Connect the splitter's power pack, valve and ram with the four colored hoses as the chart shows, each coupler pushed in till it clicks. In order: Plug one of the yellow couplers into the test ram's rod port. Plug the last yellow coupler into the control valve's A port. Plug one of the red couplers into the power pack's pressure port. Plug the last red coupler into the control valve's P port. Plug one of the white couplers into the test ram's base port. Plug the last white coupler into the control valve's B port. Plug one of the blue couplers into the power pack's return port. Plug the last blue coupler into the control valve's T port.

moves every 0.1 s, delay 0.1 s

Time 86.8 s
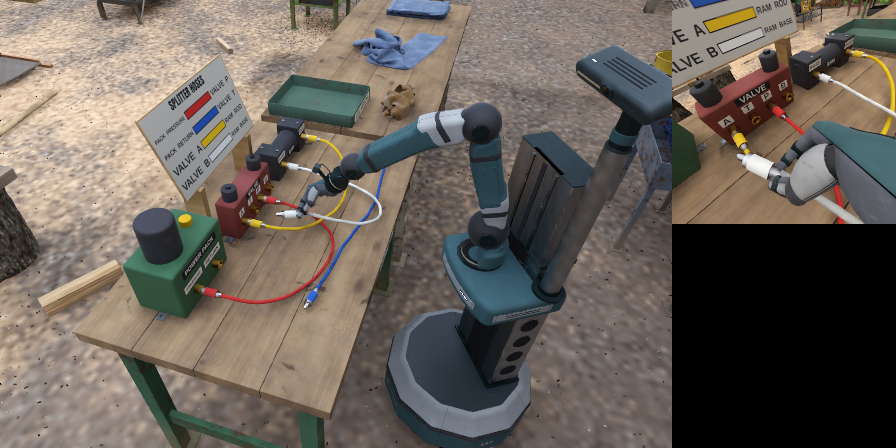C543 R474734515441566454479543588002t515534624i516557625m506545563e588645493

R505513571491524498500
R503519566491523499500
R496525552493518499500
R489526536495511500500
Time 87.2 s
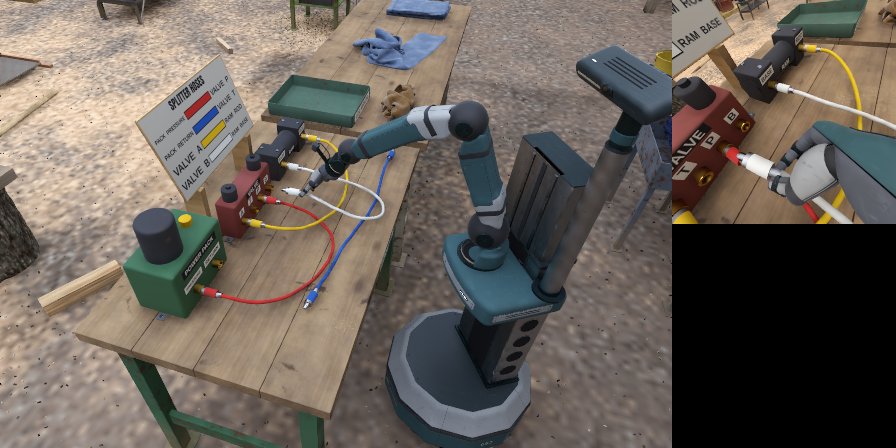C543 R475738543429563467509554584002t515534624i516557625m506545562e582648501

R485522521498505500500
R487515511
R493507505
hold
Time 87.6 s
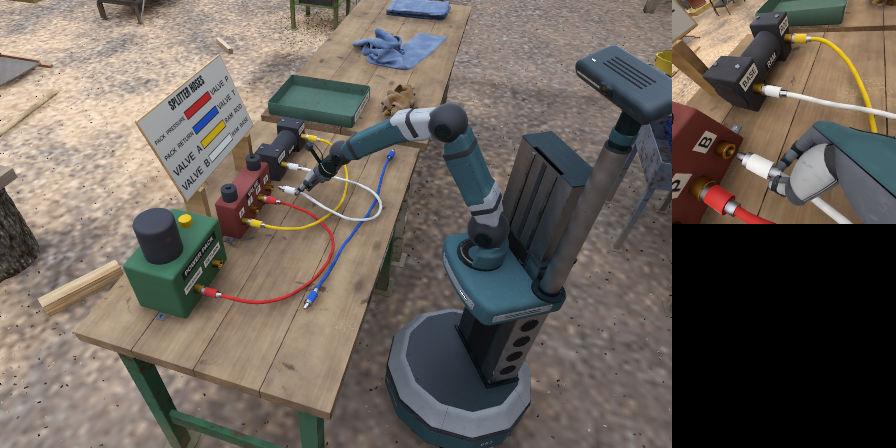C543 R470748553427562472518558580002t515534624i516557625m506545562e572654508

hold
hold
R493500502500499498500
R487500504499497496500
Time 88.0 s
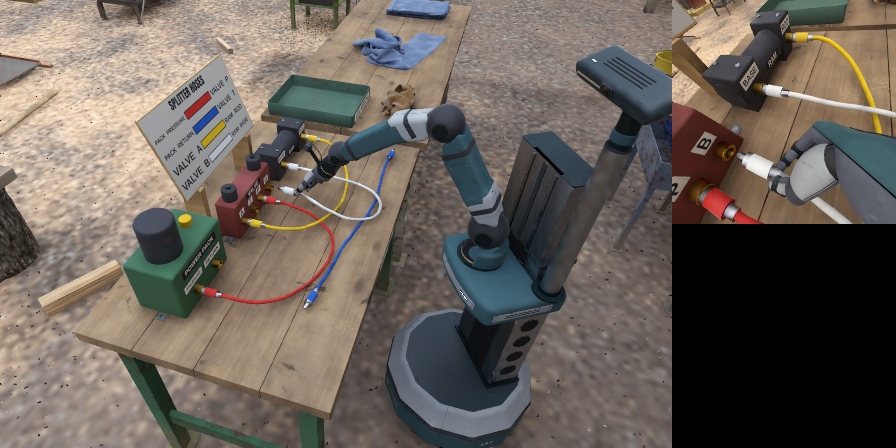C543 R469748554426562472518558580002t515534624i516557625m506545562e572654508

R485501505499498496500
R486500504
R487499503500499500500
R488499503
